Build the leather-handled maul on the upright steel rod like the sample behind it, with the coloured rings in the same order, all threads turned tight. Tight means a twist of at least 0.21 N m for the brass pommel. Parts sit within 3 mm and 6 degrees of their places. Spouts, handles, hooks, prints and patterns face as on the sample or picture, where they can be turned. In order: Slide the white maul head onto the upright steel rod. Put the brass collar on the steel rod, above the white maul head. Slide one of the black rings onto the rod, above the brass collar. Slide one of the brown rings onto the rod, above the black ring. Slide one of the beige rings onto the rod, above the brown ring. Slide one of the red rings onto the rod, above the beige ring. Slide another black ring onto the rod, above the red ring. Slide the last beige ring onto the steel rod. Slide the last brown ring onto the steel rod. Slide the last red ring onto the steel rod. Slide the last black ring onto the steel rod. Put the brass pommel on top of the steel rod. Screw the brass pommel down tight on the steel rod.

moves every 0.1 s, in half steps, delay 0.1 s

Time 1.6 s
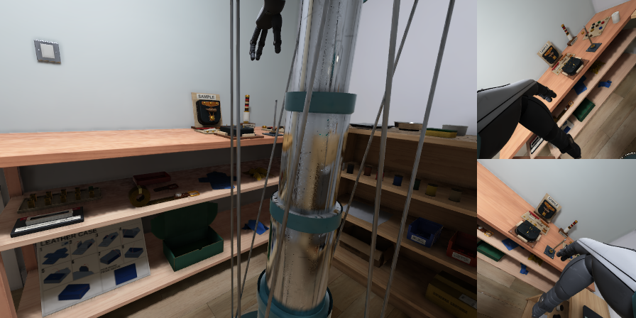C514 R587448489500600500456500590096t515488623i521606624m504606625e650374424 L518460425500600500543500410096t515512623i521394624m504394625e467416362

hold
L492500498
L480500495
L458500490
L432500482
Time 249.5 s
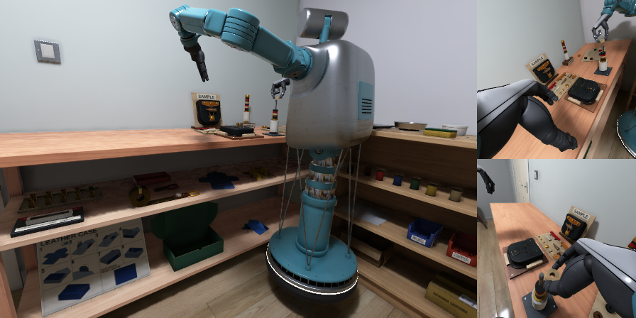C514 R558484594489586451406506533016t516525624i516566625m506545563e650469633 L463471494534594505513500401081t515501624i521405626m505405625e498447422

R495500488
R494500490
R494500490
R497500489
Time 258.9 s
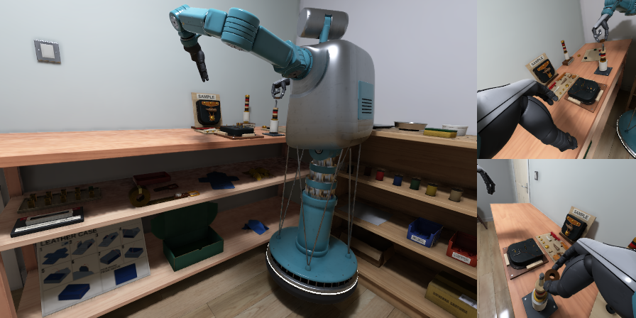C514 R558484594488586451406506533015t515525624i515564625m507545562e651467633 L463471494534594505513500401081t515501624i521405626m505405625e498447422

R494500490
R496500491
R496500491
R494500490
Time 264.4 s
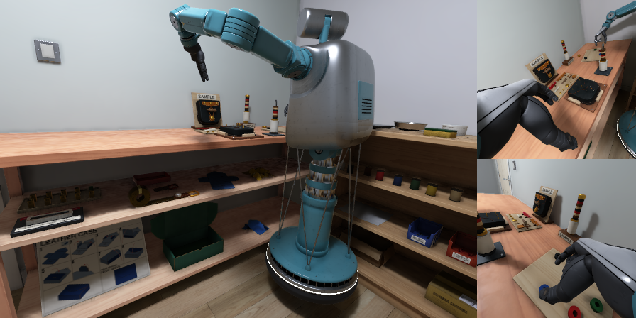C514 R595514649480586454408500540038t515510625i515583626m506544574e683463620 L463471493534594505513500401081t515501624i521405626m505405625e498447422

R549556560503502499500
R540552552e480520512
R526538535
R515524522
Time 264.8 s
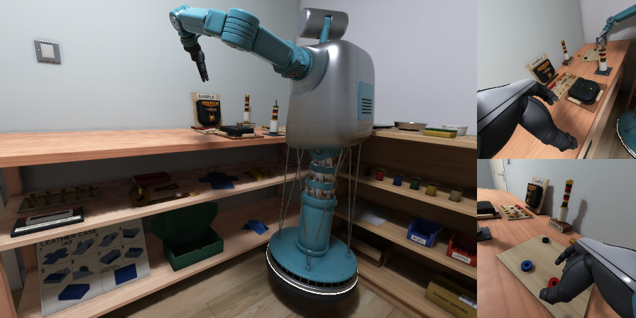C514 R606526662479587454409500541038t515510625i515583626m506544574e679468621 L463471493534594505513500401081t515501624i521405626m505405625e498447422

R506512510
R503502504
R500500500
hold
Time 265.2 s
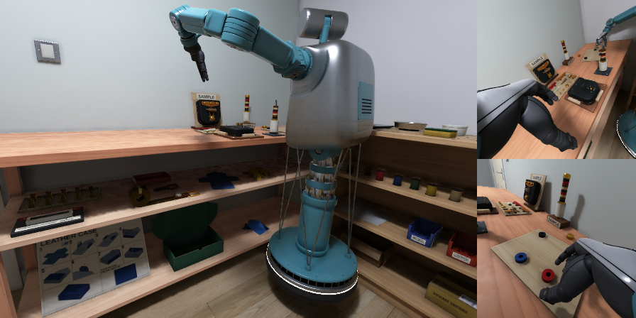C514 R608529666479587455409500541038t515510625i515583626m506544574e678469622 L463471493534594505513500401081t515501624i521405626m505405625e498447422

Rt500502500i500498500
R493504496t500505500i500495500
R487510495
R481522494t500504500i500495500
R481530494t500504500i500495500
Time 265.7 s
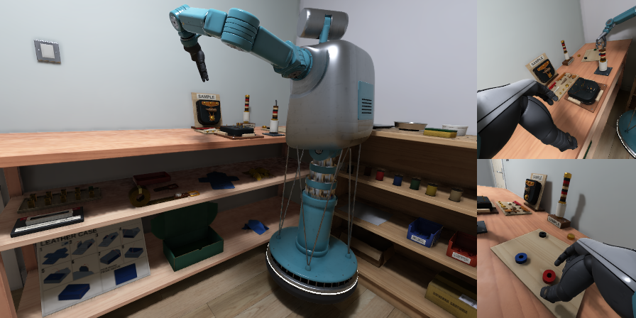C514 R607530665480587455409500541032t515514625i515579626m506544574e677470622 L463471493534594505513500401081t515501624i521405626m505405625e498447422

R489528496t500504500i500495500
R497520498t500504500i500494500
R500510500t500504500i500494500
Rt500504500i500494500
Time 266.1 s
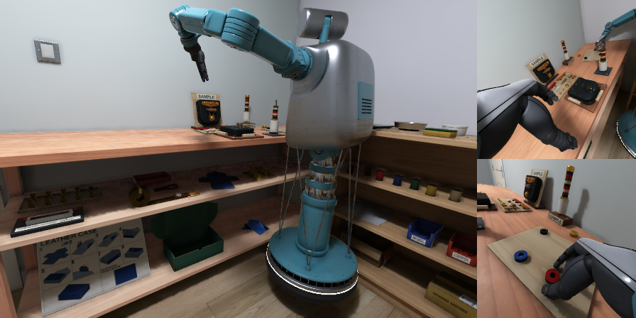C514 R604536664480587455409500541025t515518625i515573626m506544574e675473623 L463471494534594505513500401081t515501624i521405626m505405625e498448422

Rt500505500i500494500
Rt500505500i500494500
Rt500505500i500494500
Rt500502499i500497499
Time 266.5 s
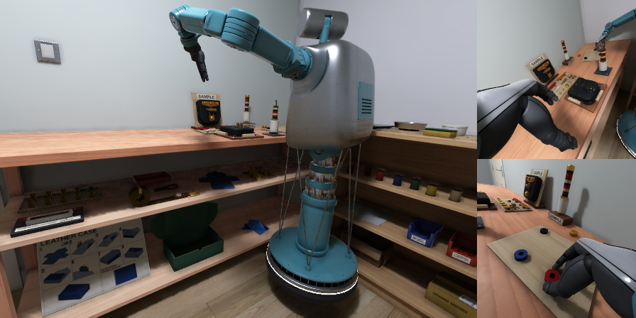C514 R604536664480587455409500541017t515523625i515566626m506544574e675473623 L463471493534594505513500401081t515501624i521405626m505405625e498447422

Rt500508498i501492497m500500498
R500498500t501513497i502487496m500500497
R500488500t501515497i502486496m500500497
R500472500t501516496m500500497
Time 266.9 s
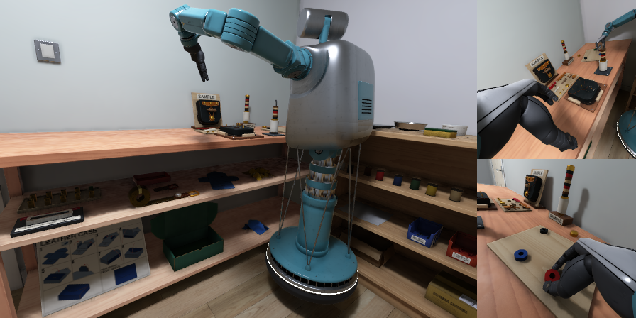C514 R604536664480587455409500541015t515524624i515564625m507544573e675473623 L463471494534594505513500401081t515501624i521405626m505405625e498447422

R493446496i502486496m500500497
R484426488m500500497
R465420476m500500497
R445422462
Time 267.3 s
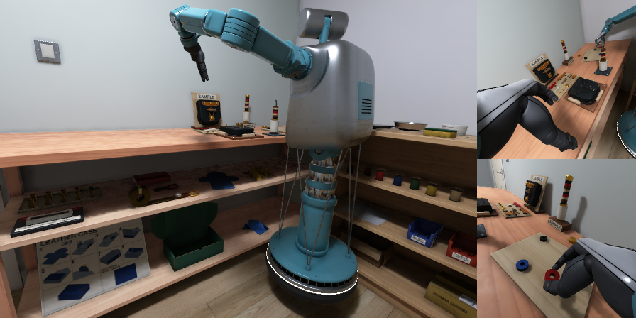C514 R602525663480587455409500541014t516525624i515564625m507544569e678469622 L463471494534594505513500401081t515501624i521405626m505405625e498447422

R434430454498500499500m500500497
R429440446498498499500
R430444440498496499500m500500497
R436444434498496499500
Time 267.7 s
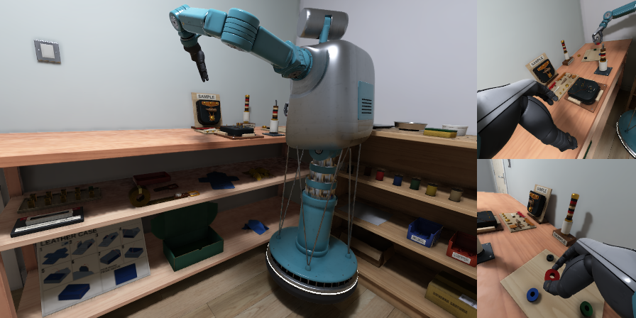C514 R589510653481587455409501541014t516525624i515564625m507544565e677466623 L463471493534594505513500401081t515501624i521405626m505405625e498447422

R443446426498498499500
R448448420498496499500m500501499e485490510
R458450416497496498500
R462452412497496498500
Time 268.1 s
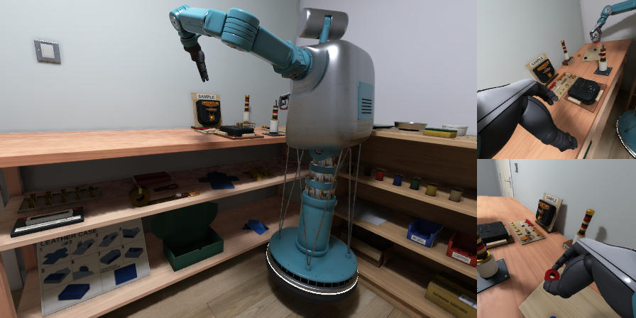C514 R577498638483587454408502538014t516525624i515564625m507544563e674465625 L463471493534594505513500401081t515501624i521405626m505405625e498447422

R467454408498496499500
R470456407499496497500
R465462407
R460470408498498499500
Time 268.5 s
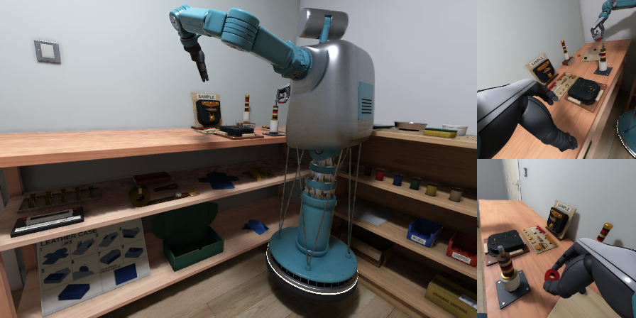C514 R569488618486587452407504535015t516525624i515564625m507545563e669464628 L463471493534594505513500401081t515501624i521405626m505405625e498447422

R457480414497496498500
R459488422t500514497e438500520
R470496444
R480500466
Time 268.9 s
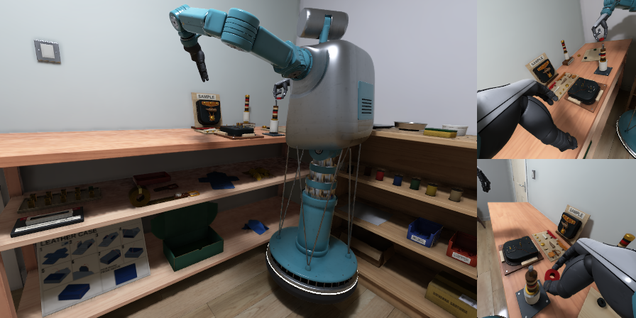C514 R560484599488587451406506533015t516525624i515564625m507545563e656464633 L463471494534594505513500401081t515501624i521405626m505405625e498447422

R490502485
hold
hold
hold
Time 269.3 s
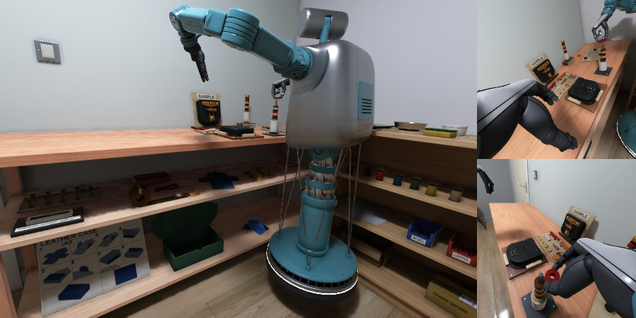C514 R558484595488586451406506533015t515525624i515564625m507545563e652464634 L463471494534594505513500401081t515501624i521405626m505405625e498447422

R498500499
R497500494
R496500491501500498500
R494500490
R494500490
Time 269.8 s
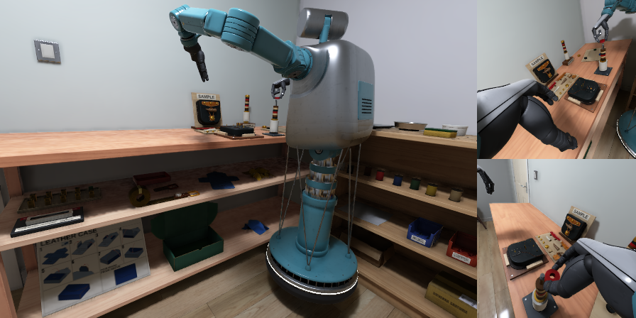C514 R557484593488586451406506533015t515525624i515564625m507545563e651464634 L463471493534594505513500401081t515501624i521405626m505405625e498447422

R495500488
R497500489
R496500491
R494500490
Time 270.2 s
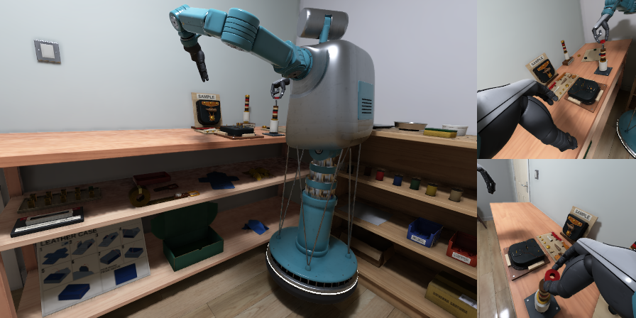C514 R556484591489587451406507533015t515525624i515564625m507545563e649465634 L463471493534594505513500401081t515501624i521405626m505405625e498447422

R495502488
R495504488
R497506494
R499508497
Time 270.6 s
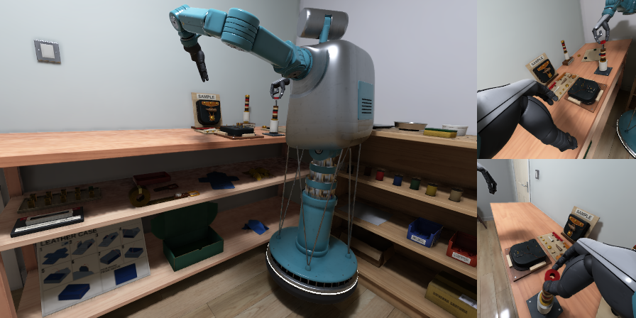C514 R555484589489587451406507533015t515525624i515564625m507545563e646465634 L463471493534594505513500401081t515501624i521405626m505405625e498447422

R500510500
R500512500
R499512502
R499512502
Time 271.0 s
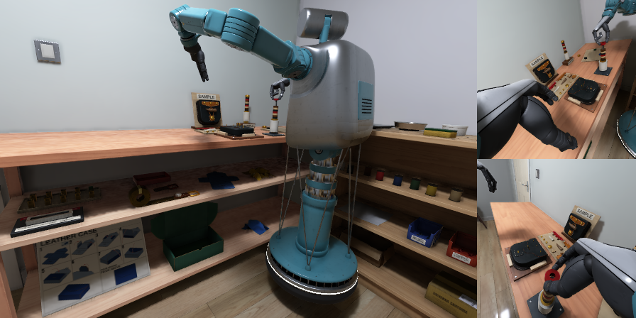C514 R555486588489587451406507533015t515525624i515564625m507545563e647466634 L463471494534594505513500401081t515501624i521405626m505405625e498447422

R499512502
R500512500
R500510500
R500506500
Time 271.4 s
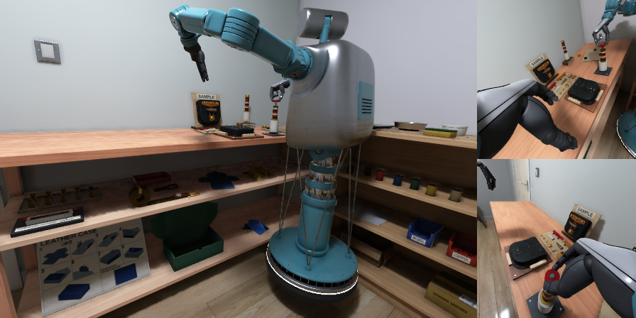C514 R555489589489587451406507533015t515525624i515564625m507545563e647467634 L463471493534594505513500401081t515501624i521405626m505405625e498447422

hold
hold
R500508500501500503500
R502516501503500506500
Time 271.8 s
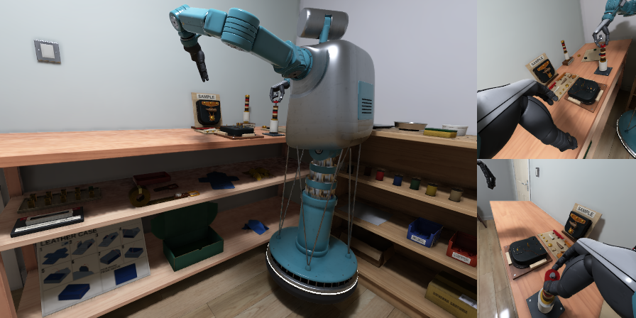C514 R555490589489587451406507533015t515525624i515564625m507545563e647468634 L463471493534594505513500401081t515501624i521405626m505405625e498447422

R503518499503500506500
R504514497503500506500
hold
R500502500
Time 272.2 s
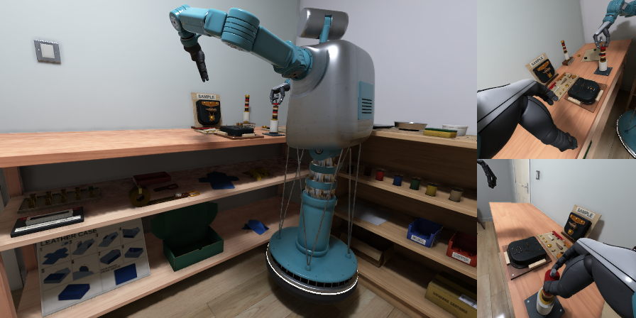C514 R555493589485587453406502533015t515525624i515564625m507545563e650470633 L463471493534594505513500401081t515501624i521405626m505405625e498447422

hold
hold
R500502500t500508498i501493498
Rt500499500i500499500
R500502500i500501500
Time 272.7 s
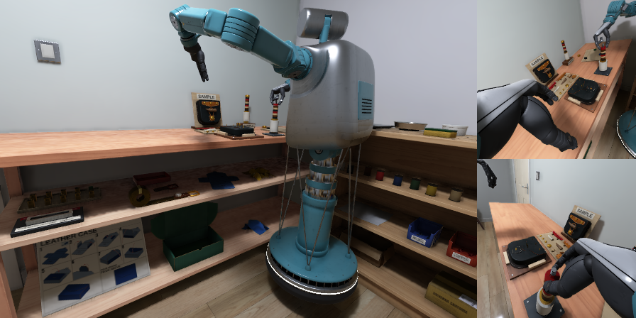C514 R555493589484587453406501533016t515524624i515564626m507545563e650470633 L463471493534594505513500401081t515501624i521405626m505405625e498447422

Rt500499500i500502500
Rt500499500i500502500
R502500501t500497500i500502500
R505498512t500492500i500509500m500499504
R510498526t500488500i500514500m500498507
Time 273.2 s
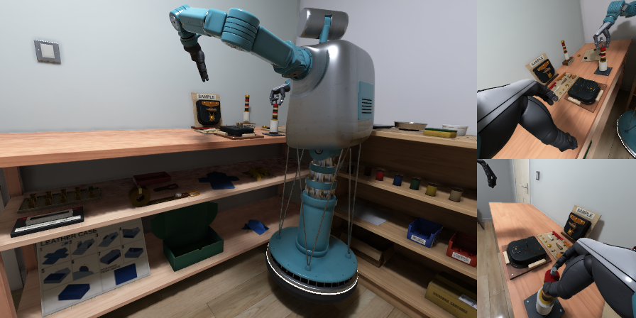C514 R555494589484587453406501534020t515522624i515567626m507545563e651470633 L463471493534594505513500401081t515501624i521405626m505405625e498447422

R517496551i500514500m500498507
R525494574t500495500m499500506
R529498592499502502500m499501504
R528504601m500501503
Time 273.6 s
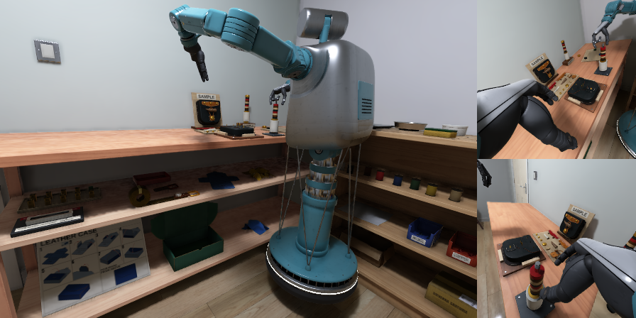C514 R559493599485587453406501533037t515511625i515582626m507543571e659468631 L463471493534594505513500401081t515501624i521405626m505405625e498447422

R521520601500504500500
R513534599m500500501
R503550593500504500500
R497562588502506501500e490514501
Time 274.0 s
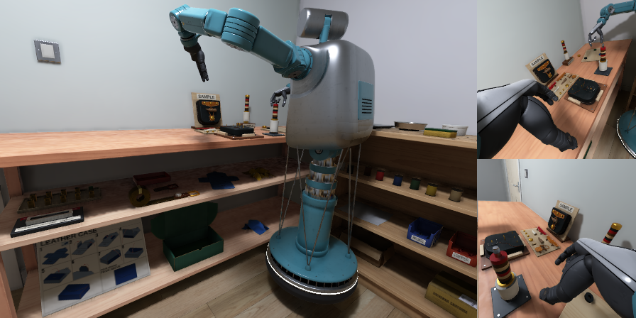C514 R563497621483587453407501536038t515510625i515583626m506544574e666467629 L463471493534594505513500401081t515501624i521405626m505405625e498447422

R493570581
R491572577502504501500
R493574578500504500500
R495574578501504498500
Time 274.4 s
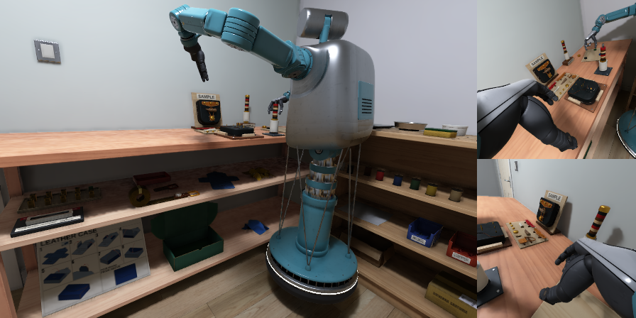C514 R562511639481586454408500538038t515510625i515583626m506544574e662472629 L463471493534594505513500401081t515501624i521405626m505405625e498447422

R500568573503504499500
R502560565502504501500
R502542549
R502526529
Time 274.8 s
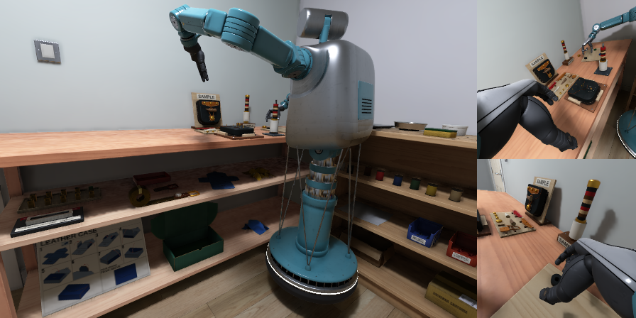C514 R562525655480586454409500541038t515510625i515583626m506544574e654479630 L463471494534594505513500401081t515501624i521405626m505405625e498447422

R501512514
hold
hold
hold
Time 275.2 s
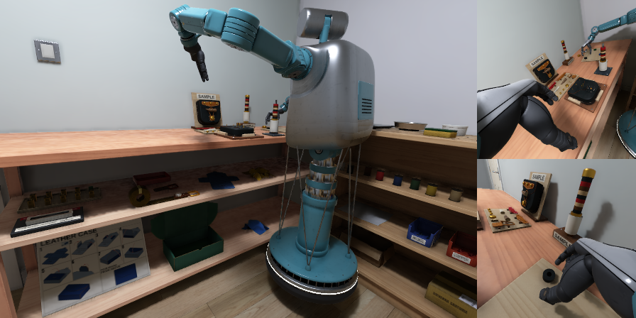C514 R562529659479587454409500541038t515510625i515583626m506544574e651481630 L463471493534594505513500401081t515501624i521405626m505405625e498447422

R494504499t500504500i500496500
R486510497
R481522494t500504500i500496500
R482530495t500504500i500495500
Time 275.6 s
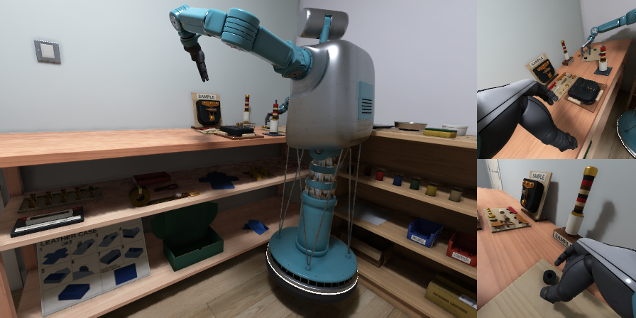C514 R560531658479587455409500541034t515513625i515580626m506544574e650482630 L463471493534594505513500401081t515501624i521405626m505405625e498447422

R489528499t500504500i500495500
R496520500t500504500i500494500
Rt500504500i500494500
R500502500t500504500i500493500
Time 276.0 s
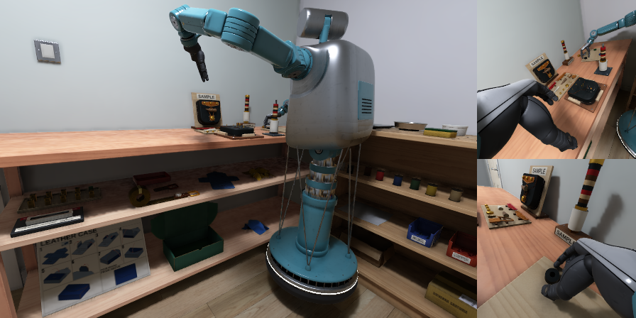C514 R558536658479587454409500541026t515518625i515574626m506544574e647484629 L463471494534594505513500401081t515501624i521405626m505405625e498447422

Rt500505500i500493500
Rt500505500i500493500
Rt500505500i500493500
Rt500505500i500493500
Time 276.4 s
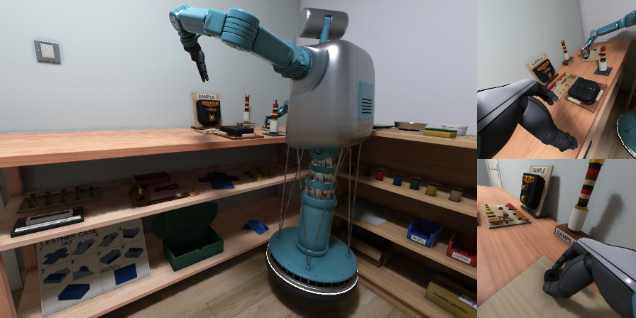C514 R558536658479587455409500541017t515523625i515566626m506544574e647484629 L463471494534594505513500401081t515501624i521405626m505405625e498447422

Rt500504499i500494498
R500498500t501510497i502490496m500500498
R500488500t501515496i502486495m500500497
R500474500t501516496m500500497
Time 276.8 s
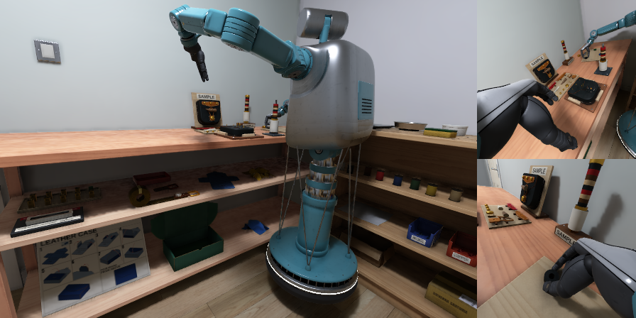C514 R558536658479587455409500541015t515523624i515563625m506544573e647484629 L463471494534594505513500401081t515501624i521405626m505405625e498447422

R499450497i502486496m500500497e511472509
R496428491m500500497
R488412477m500500497
R481410464
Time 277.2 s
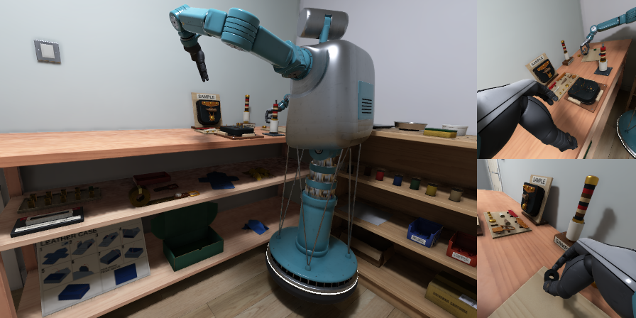C514 R557523656479587455409500541015t515524624i515563625m506544569e649479631 L463471494534594505513500401081t515501624i521405626m505405625e498447422

R479414452m500500497
R479420440499498497500
R487426429497496496500m500500497
R496434422497494498500
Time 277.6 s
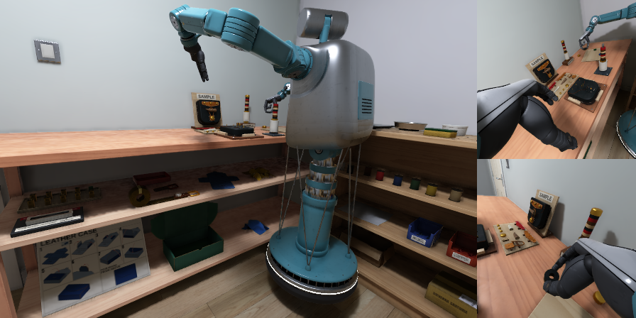C514 R553505645481587455409501540015t515524624i515563625m506544566e651473632 L463471493534594505513500401081t515501624i521405626m505405625e498447422

R503440417498494499500m500500497
R510444414499496497500e518470501
R513448411497496496500
R516454410497496496500
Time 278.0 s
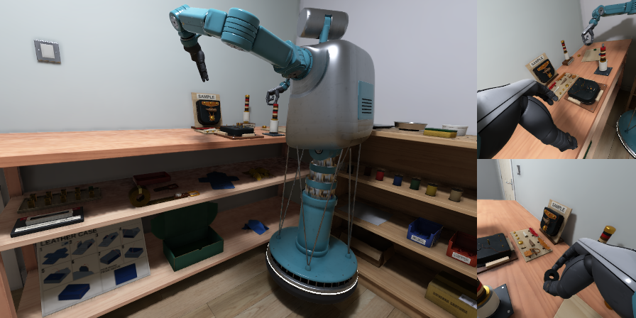C514 R554492626484587454407503537015t515524624i515563625m506544563e655467633 L463471494534594505513500401081t515501624i521405626m505405625e498447422

R515460408497494498500
R513468404497494498500
R508480408
R504490420499498497500
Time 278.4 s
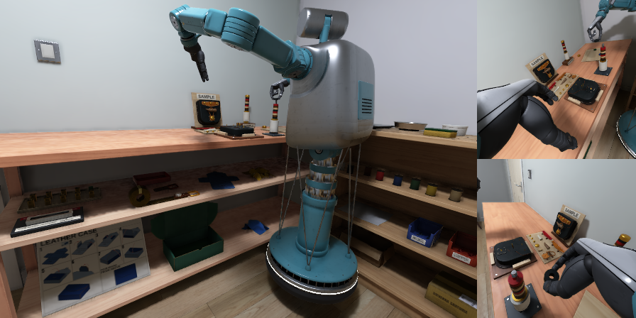C514 R558484606487587452406505534015t515524624i515563625m506544563e656463633 L463471493534594505513500401081t515501624i521405626m505405625e498447422

R501496441
R501500462498498499500
hold
R500500496
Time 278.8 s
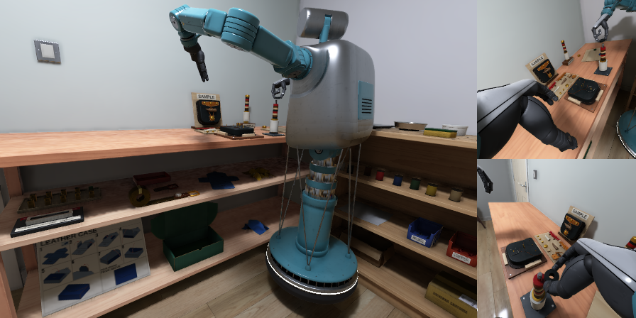C514 R558483595488587451406506533015t515524624i515563625m506544563e653463634 L463471493534594505513500401081t515501624i521405626m505405625e498447422

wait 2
R499500497
R497500494
R494500490
R494500490
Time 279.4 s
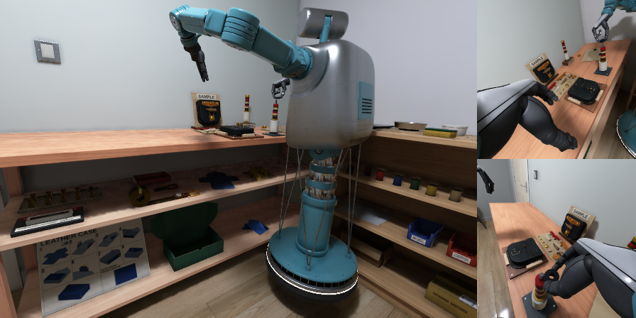C514 R558483594489586451406506533015t515524624i515563625m506544563e652463634 L463471494534594505513500401081t515501624i521405626m505405625e498447422

R494500490
R494502490
R494502490503500499500
R494500490
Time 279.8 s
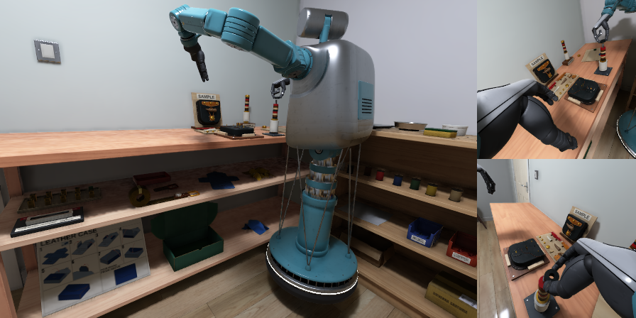C514 R556484592489587451406506533015t515524624i515563625m506544563e650463634 L463471493534594505513500401081t515501624i521405626m505405625e498447422

R494500490
R496502491
R496504491
R497508494
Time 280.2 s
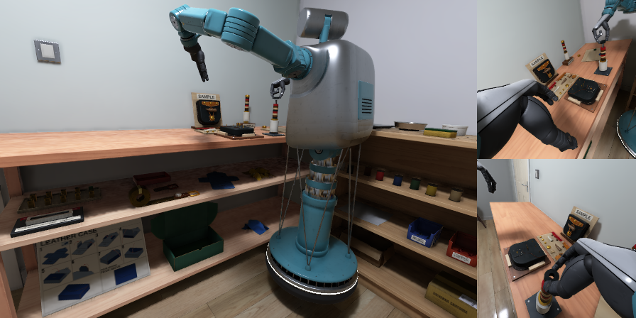C514 R555484590489587452406506533015t515524624i515563625m506544563e647463634 L463471493534594505513500401081t515501624i521405626m505405625e498447422

R499510497
R500510500
R499512502e504498500
R499512502
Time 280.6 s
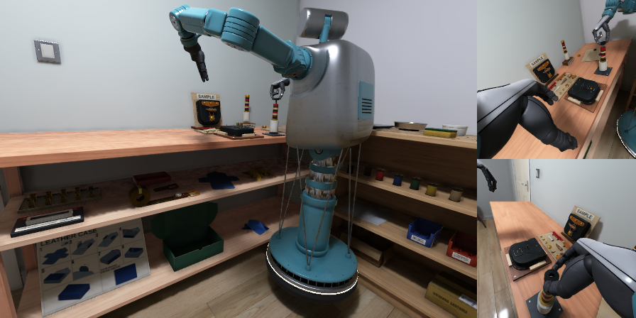C514 R555486589489587452406506533015t515524624i515563625m506544563e647464634 L463471494534594505513500401081t515501624i521405626m505405625e498447422

R499510502
R498512499
R498512499
R500510500
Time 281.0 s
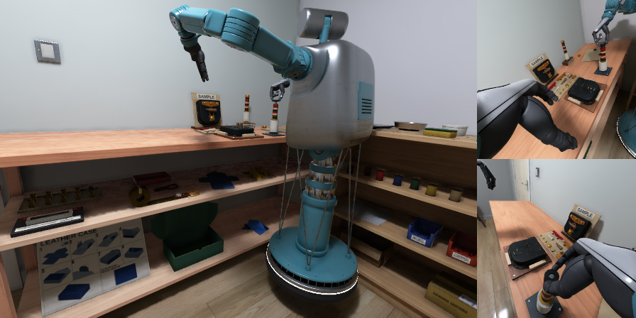C514 R555488589489587452406506533015t515524624i515563625m506544563e647464634 L463471493534594505513500401081t515501624i521405626m505405625e498447422

R500506500
hold
hold
R502504501502500505500
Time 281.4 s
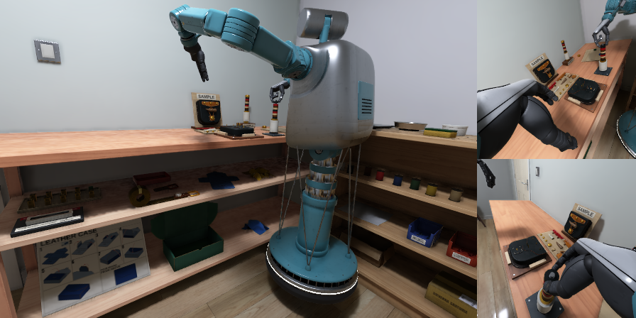C514 R555490589489587452406506533015t515524624i515563625m506544563e648465634 L463471493534594505513500401081t515501624i521405626m505405625e498447422

R504506500503500511500
R505504498504500509500
hold
hold
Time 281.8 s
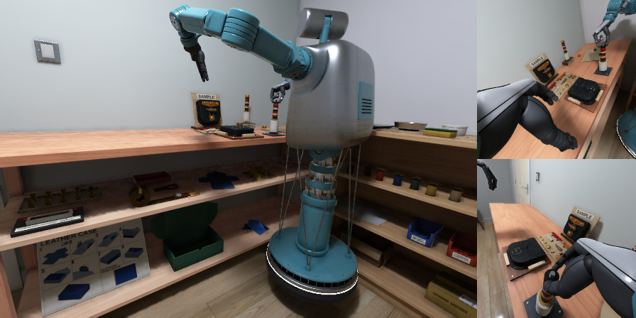C514 R555491589484587454406501533015t515524624i515563625m506544563e651466634 L463471494534594505513500401081t515501624i521405626m505405625e498447422

R500502500t500511498i502489497m500501500
R500502500t500504499i501496499
Rt500499500i500501500m500499500
Rt500499500m500499500
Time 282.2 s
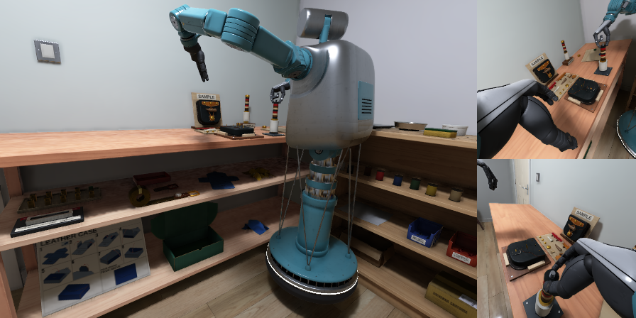C514 R555491589484587454406500533016t515524624i515564626m506545563e651466634 L463471494534594505513500401081t515501624i521405626m505405625e498447422

Rt500498500i499502500
R501500503t500498500i500502500
R505500512t500495500i500507500m500500502
R510498526t500491500i500512500m500499505
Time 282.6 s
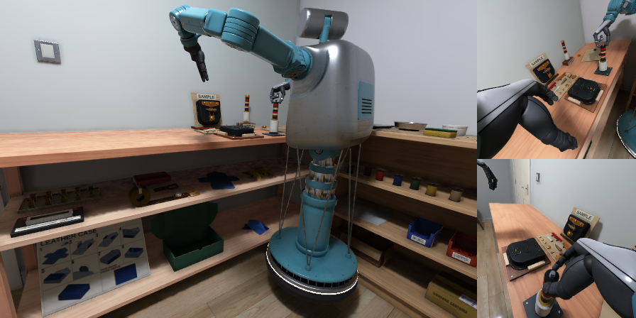C514 R555491589484587454406500533019t515521624i515566626m506544563e651466634 L463471493534594505513500401081t515501624i521405626m505405625e498447422

R518494554t500493500m500500506
R526492576501504498500t500498500m500500506
R529494592506510494500m500500506
R526500600511518492500m500500505
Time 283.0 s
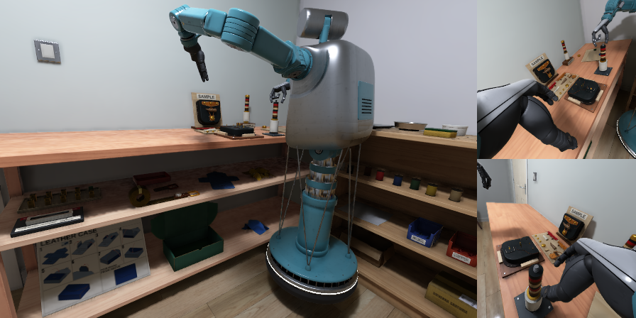C514 R559490600484588454406501535032t515514624i515578626m506543569e659465632 L463471494534594505513500401081t515501624i521405626m505405625e498447422

R519510605513522489500
R510520604514524487500
R499532600516524488500
R489540597516524488500
